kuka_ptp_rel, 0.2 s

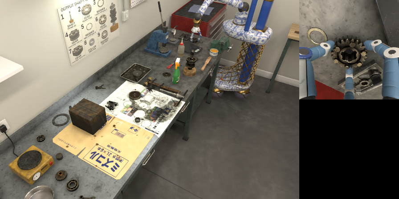R joints -28 65 50 77 128 -60 -114, 373 469 27, 0 1 -100, 94 34 1, 65, tips 0 -41 146, 35 20 146, -35 21 146. Torso joints 585. Base. Camera -552 2714 1248, 42 -63 -66, -83 -56 1

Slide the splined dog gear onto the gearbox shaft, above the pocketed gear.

PTP_REL {A1 0.18, A2 -0.37, A3 0.23, A4 0.11, A5 0.18, A6 -0.29, A7 -0.09}
GRIP(50.7)
